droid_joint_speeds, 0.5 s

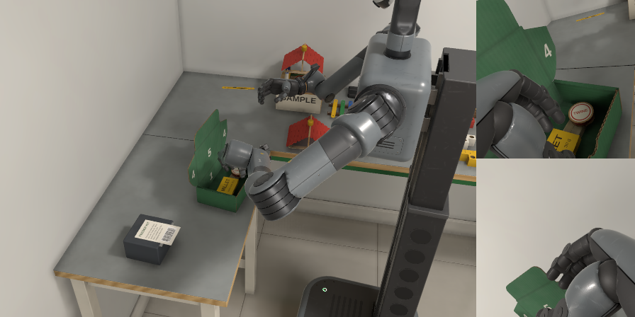R joints -22 81 -28 119 37 38 95, 435 -236 250, 14 99 -8, 98 -13 12, 34, tips 17 21 124, 26 72 125, 6 72 124, -15 73 121. L joints 47 59 -82 116 40 -24 46, 474 14 112, -12 -27 -96, -70 70 -11, 32, tips 17 -21 123, 26 -69 124, 6 -70 124, -15 -71 121. Torso joints 753. Base. Camera 81 1265 1152, 24 -76 -61, -96 -30 -1

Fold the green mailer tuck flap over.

[0.00, 0.00, 0.00, 0.00, 0.00, 0.00, 0.00, 0.64, 0.000, 0.000, 0.000, 0.000, 0.000, 0.000, 0.000, 0.000, 0.000, 0.000, 0.000, 0.000, -0.66, -0.15, 0.46, 0.11, -0.67, -0.34, 0.72, 0.69, 0.000, -0.005, -0.001, -0.001, -0.001, 0.000, 0.000, 0.000, -0.001, 0.000, 0.000, 0.000, 0.000, 0.000, 0.000, 0.000]
